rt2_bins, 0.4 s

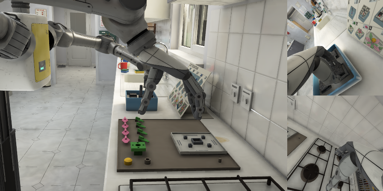R 547 -525 303, 0 0 -100, 98 -18 0, 104, tips 9 -10 133, 25 112 135, 6 113 135, -11 113 131. L 618 427 98, -10 -9 -99, -1 -100 9, 39, tips 14 -22 134, 25 -77 136, 6 -77 135, -11 -47 60. Base. Camera 434 -1070 479, 10 96 -25, 100 -9 3

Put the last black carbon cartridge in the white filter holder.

0 128 128 128 128 128 128 0 128 128 128 128 128 128 128 128 128 128 128 128 128 129 123 127 128 129 197 128 128 128 128 128 128 128 128 128 128 128 128 128 128 128
